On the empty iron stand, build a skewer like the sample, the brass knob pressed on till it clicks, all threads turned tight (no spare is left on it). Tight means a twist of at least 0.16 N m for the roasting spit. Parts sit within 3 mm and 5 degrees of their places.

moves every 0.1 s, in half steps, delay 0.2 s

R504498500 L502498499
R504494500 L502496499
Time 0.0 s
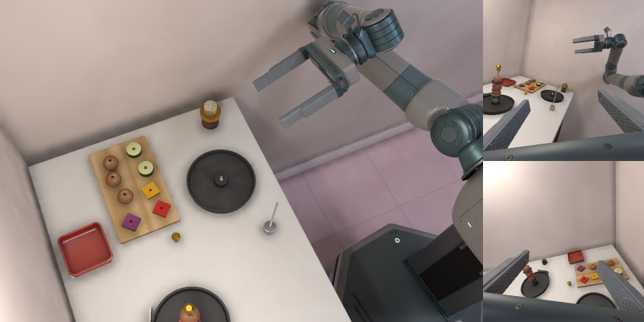C563 R526724396418534455468538587128e575762484 L601754284440507579572462558128e684822218

R502488499e500490500 L502490499e500490500
R502476499e500478500 L504478498e501480502
R502466499e500468500 L504466500e501468502
R504454500e500456500 L504454500e501456502
R504444500e501444502 L503444501e497446499
R504432500e504430505 L502432499e493436494
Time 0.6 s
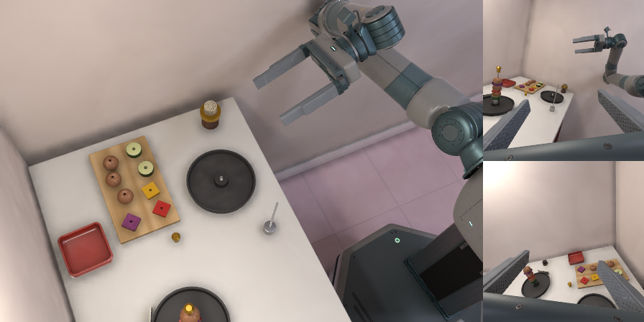C563 R525720396418534455468538587128e575757484 L601751284440507579572462558128e684817218

R504428500e504426505 L502430499e492434492
R504432498e502432504 L504434498e494438496
R504438498e501440502 L504440500e497442499
R502442499e500444500 L504442500e498446501
R502444499e500446500 L503444501e501448502
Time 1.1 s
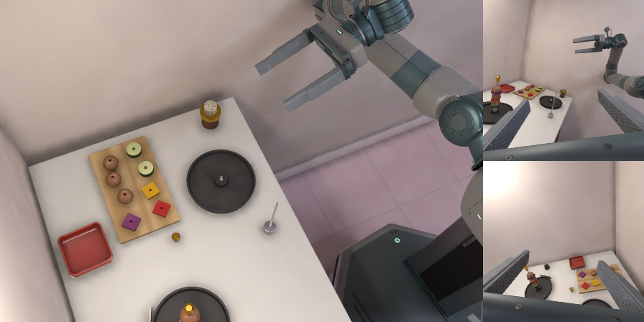C563 R526707396418534455468538587128e575743485 L601738284440508579572462558128e683804217

R503444501e500446500 L502442499e501446502
R504442500e500444500 L502442499e501444502
R504440500e500442500 L504440498e500442500
R504440498e500444500 L504442500e501444502
R504440498e500442500 L504442498e501444502
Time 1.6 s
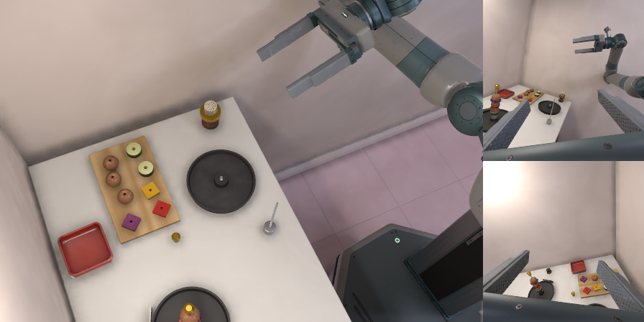C563 R525696396418534455468538587128e575732485 L601726284440507579572462558128e683793217

R504440498e500442500 L504442498e499444503
R504440500e500442500 L502440499e498442501
R504440500e500442500 L503440501e498442501
R504440500e500444500 L503440501e500442500
R504440498e500442500 L504440500e500442500
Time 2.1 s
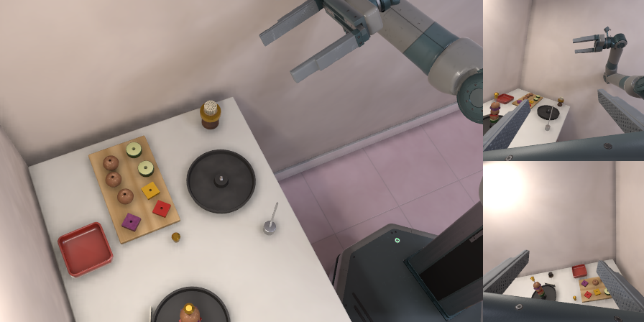C563 R525684396418534455468538587128e575720485 L601715284440507579572462558128e683781218

R504440498e500442500 L504440498e500444500
R504440498e500442500 L504442498e500444500
R504442500e501444502 L504442498e498446501
R503444501e500446500 L504446500e501448502
R503444501e500448500 L504446500e501448502
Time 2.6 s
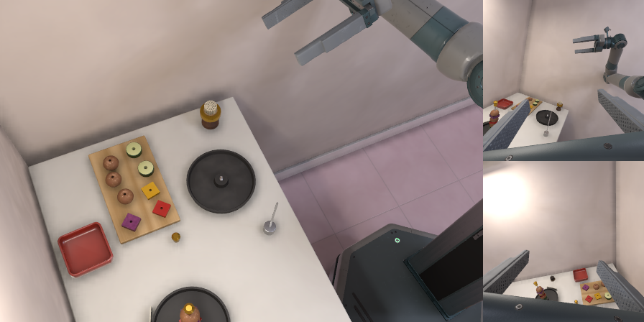C563 R525672396418534455468538587128e575709485 L601703284440507579572462558128e683770217

R503450501e499454498 L503450501e504450505
R504458500e496464495 L502458499e506456508
R504470498e496474495 L502470499e506468508
R504480498 L504482498
hold
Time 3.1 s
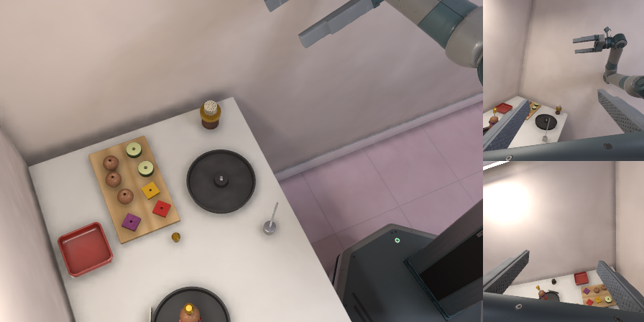C563 R525663396418534455468538587128e575700484 L601693284440507579572462558128e684760218

hold
hold
R504496500
hold
hold
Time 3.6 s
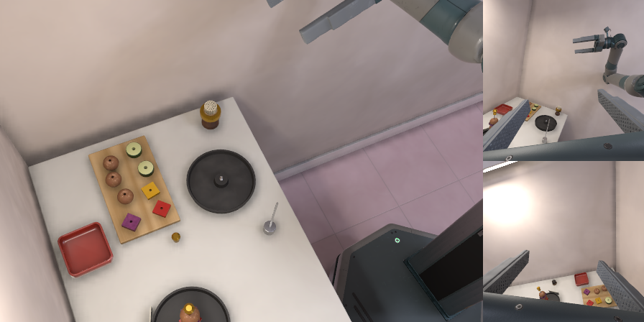C563 R525661396418534455468538587128e575699484 L601692284440507579572462558128e684759218

hold
R504500498
R503504497501500497500
R499510494501498497500
R497516488502498495500e494502496
R496522485501496493500e492506492
R494528481502496490500e490504491
R492534477503494486500e487508490
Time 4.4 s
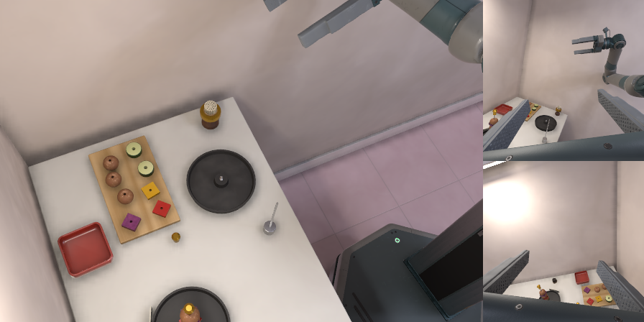C563 R525663395419536454468538587128e575700484 L601692284440507579572462558128e684759218

R491542473504494485500e486504487
R491548469504492483500e485508485
R492554466505492482500e485506485
R492560462505492481500e481510482
R493564459507492480500e478510479
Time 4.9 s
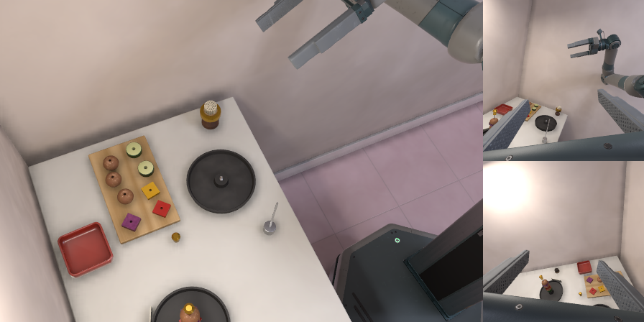C563 R522673389426546452469540586128e571702481 L601692284440508579572462558128e684759218

R494570457508490477500e477508477
R497574453509488476500e477506477
R499578452511488476500e474506476
R502582449511488476500e473506472
R506584447511488476500e472504471
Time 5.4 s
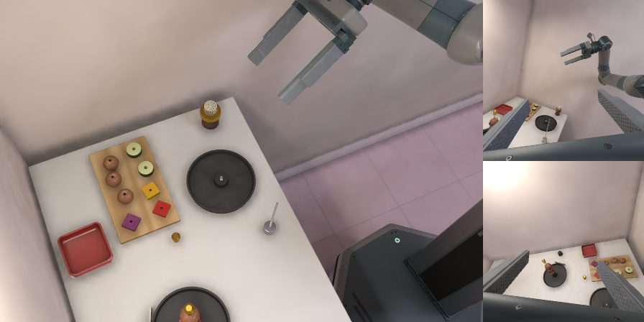C563 R520687380437560450469540586128e567703477 L601692284440507579572462558128e684759218

R508586449513488475500e470508470
R513588449515488474500e469502468
R516590452515488474500e470502465
R519590453518488475500e468502466
R522592456518486475500e469500463
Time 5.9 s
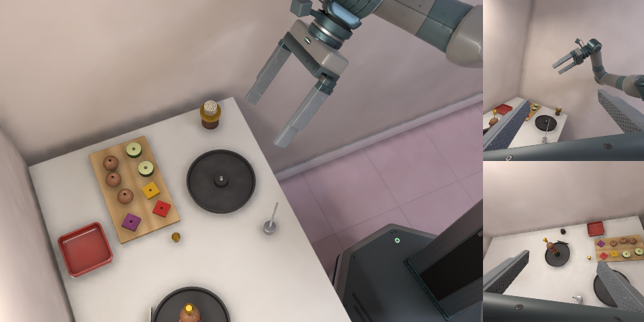C563 R521705370454574452469537587128e561704471 L601692284440508579572462558128e684759218

R524590459518488477500e469498463
R525588463520488476500e468494461
R528588468521488478500e470490465
R528586475522490480500e471490462
R529582481523490482500e472490466
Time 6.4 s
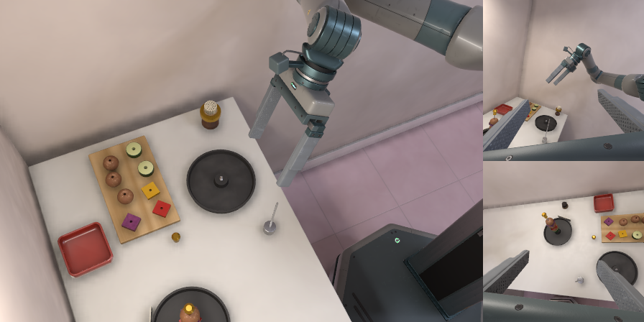C563 R525724362471587460467531589128e555703464 L601692284440507579572462558128e684759218

R529578486523492482500e473490468
R527576493523492482500e476486469
R527572497522492484500e478486468
R525568502522494486500e479484472
R525564507522494486500e479484472
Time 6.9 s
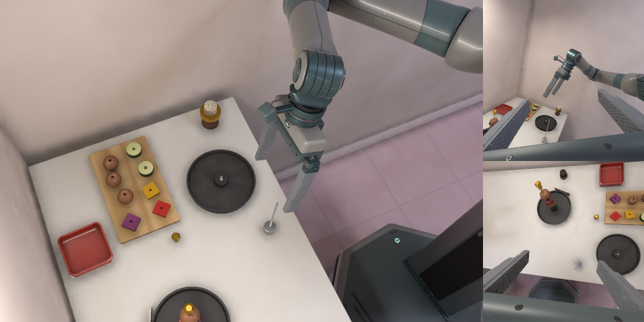C563 R530741359485595473465521591128e550700458 L601692284440507579572462558128e684759218

R521558513521496489500e482484473
R519554514519496489500e484482478
R518548516520496491500e484482478
R516542517518496492500e486484482
R512536519517498493500e488486481
